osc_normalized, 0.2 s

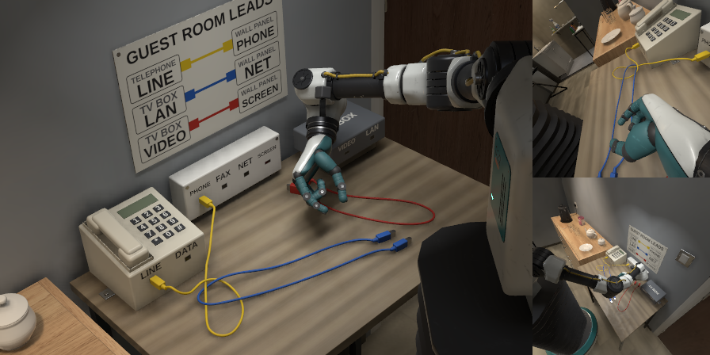R 267 -468 94, -49 72 -49, 87 40 -28, 15, tips 15 26 124, 15 68 125, 7 44 75, -10 41 66, -21 39 60. Base. Camera 289 830 1070, 6 -82 -57, -100 -3 -7

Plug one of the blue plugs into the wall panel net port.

[-0.099, 0.002, -0.018, -0.039, -0.195, 0.326, 0.69, 0.000, 0.000, 0.000, 0.000, 0.000, 0.000, 0.000, 0.000, 0.000, 0.000, 0.000, 0.000, 0.000, 0.000, 0.000, 0.000, 0.000, 0.000]
